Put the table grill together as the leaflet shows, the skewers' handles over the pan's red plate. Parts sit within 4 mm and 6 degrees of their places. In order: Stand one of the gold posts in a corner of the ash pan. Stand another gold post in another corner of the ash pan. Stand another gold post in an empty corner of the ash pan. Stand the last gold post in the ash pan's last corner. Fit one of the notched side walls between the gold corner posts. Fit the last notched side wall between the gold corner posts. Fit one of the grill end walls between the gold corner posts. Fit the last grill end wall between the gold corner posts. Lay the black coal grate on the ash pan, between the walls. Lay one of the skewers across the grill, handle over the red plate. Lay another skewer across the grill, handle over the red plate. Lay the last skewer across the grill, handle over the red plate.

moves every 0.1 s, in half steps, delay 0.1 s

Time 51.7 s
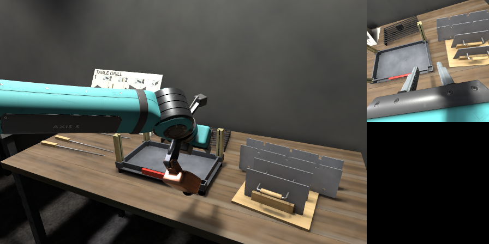C523 R510589407530571564591500458046

B480494500
hold
hold
hold
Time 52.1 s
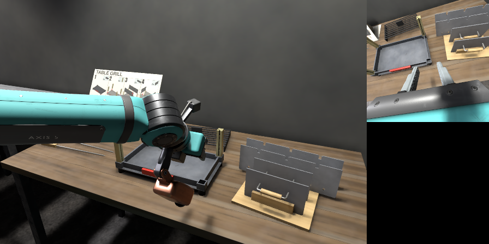C523 R506589397530571564591500458046

hold
hold
R508496504500498500500
R522496511498496500497
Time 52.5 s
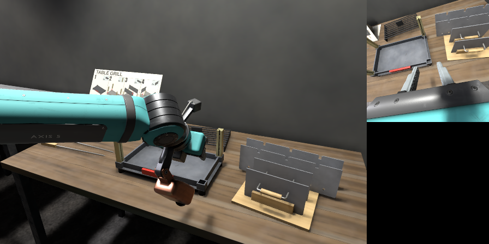C523 R506589398529571564591500458046

R545498525496490498500
R563498536496484498500
R581500546494476496500
R593500554492470496500
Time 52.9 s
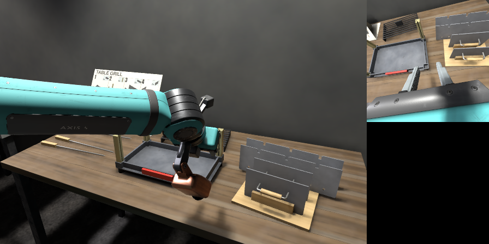C523 R515589403525573564594498465043

R597500556490466496500
R597500556490464496500
R591498554490462494500
R587498552490460494500
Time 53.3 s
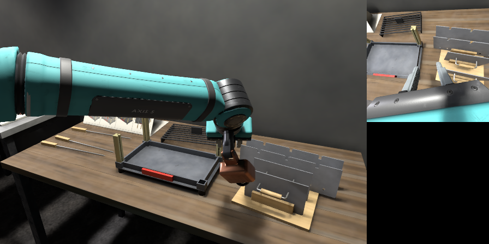C523 R534590414512577563599495487043

R583498550490460494500
R583500546490460494500
R579500544490462494500
R577500544490462494500
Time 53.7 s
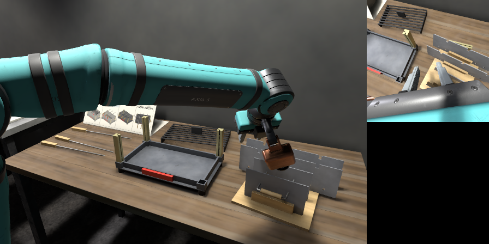C523 R550590423499581559599491515043

R575500544488462494500
R577500544488460494500
R577500544488460496500
R577500542490460496500
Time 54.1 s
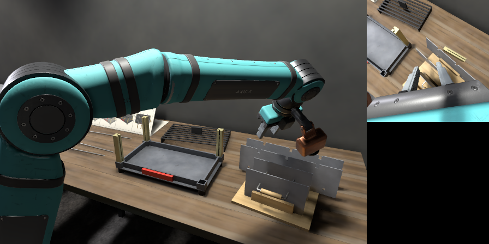C523 R565590431487586550591490540043

R577500542490462496500
R579500542490462494500
R583502546488462494500
R585506546488462494500
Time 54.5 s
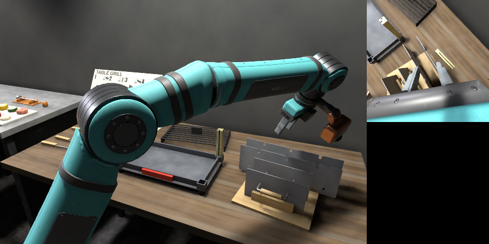C523 R581591439478590539577492563043

R579514544490464496500
R573518540492466496500
R567532536492468496500
R563558532490468496500
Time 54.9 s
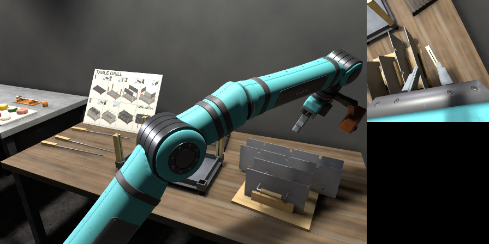C523 R597594447473593526560495580043

R551584525490468496500
R528602513492470496500
R508598502494476498500
R496578496496484498500
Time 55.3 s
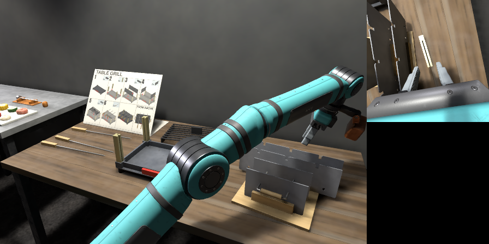C523 R605611452471595515542499591043

R496554498498492498500
R496526500
hold
hold
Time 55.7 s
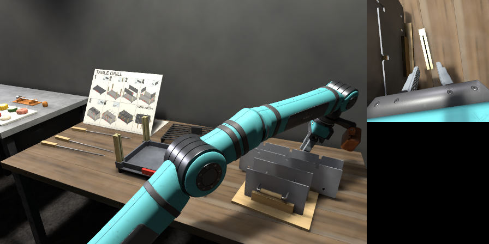C523 R605620451471595512537500593043

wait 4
R498494500
hold
hold
hold
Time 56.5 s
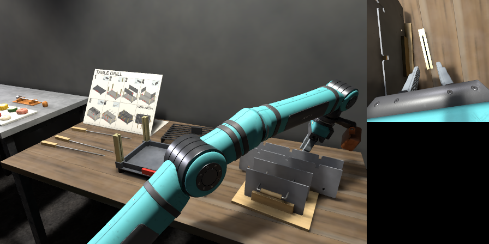C523 R605620451471595512538500593043

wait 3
R484508504
R472522509
R464542513
R468556511
R480556507
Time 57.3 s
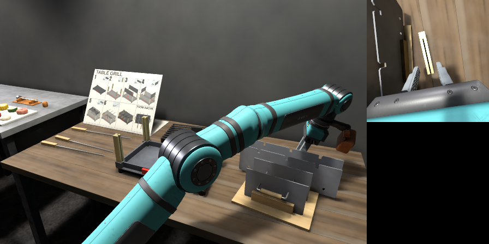C523 R601624453471595512538500593043

R490544502
R496526500
R498514500
hold
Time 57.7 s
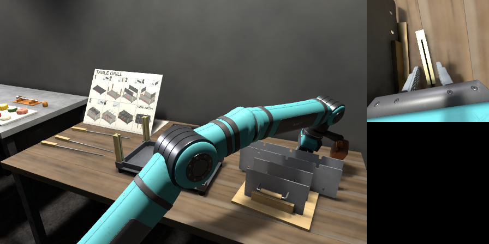C523 R599634454471595512538500593043

hold
R498496498498498500460
R496496498498498500460
R496496500500500500472
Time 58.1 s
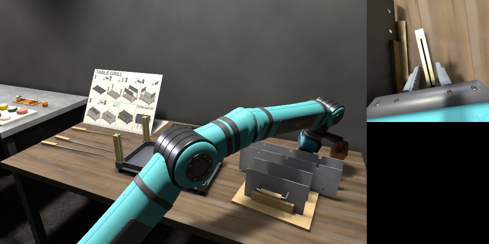C523 R599634454471595512537500593028

hold
hold
hold
R498484500
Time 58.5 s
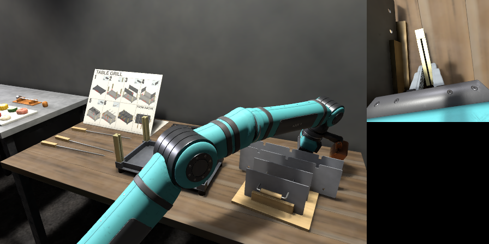C523 R599634454471595511537500593020

R498468500
R500438498498500494500
R500414498496500488500
R502392498492500482500
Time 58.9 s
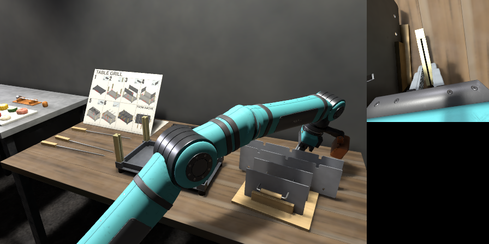C523 R600628454473596511537500593020

R500382498489500478500
R496378494487500472500
R484380488487500468500
R463390479487500466500
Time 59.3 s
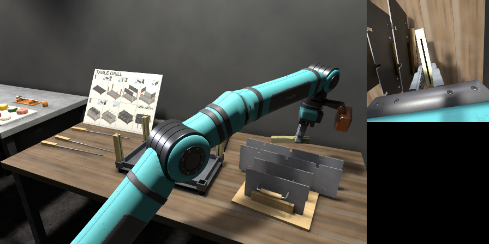C523 R600606453488599504537501593020

R441404471485500464500
R423428464485502462500
R413448460485502462500
R409468458483500462500
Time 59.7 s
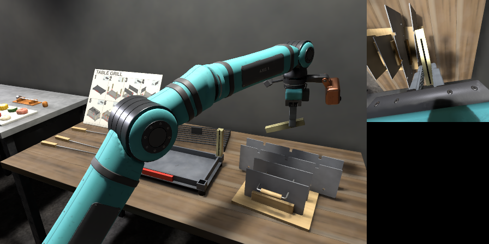C523 R589590448511599494538501592020

R407478458483500462500
R405486458483500462500
R405490458485502462500
R405492458483502462500
